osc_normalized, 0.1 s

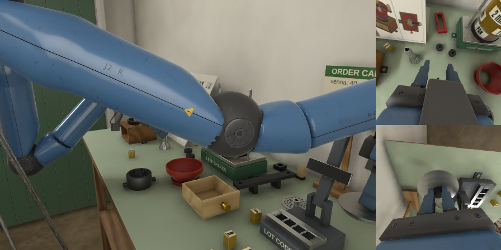R 669 -397 81, -3 20 -98, -97 -26 -2, 20. L 470 181 96, 67 -5 -74, -9 -100 -1, 44. Base. Camera 147 -641 361, 45 85 -27, 88 -47 -2

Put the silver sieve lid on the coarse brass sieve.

[0.037, -0.038, 0.131, 0.013, -0.086, -0.045, 1.00, 0.000, 0.000, 0.000, 0.000, 0.000, 0.000, 0.07, 0.000, 0.000, 0.000]
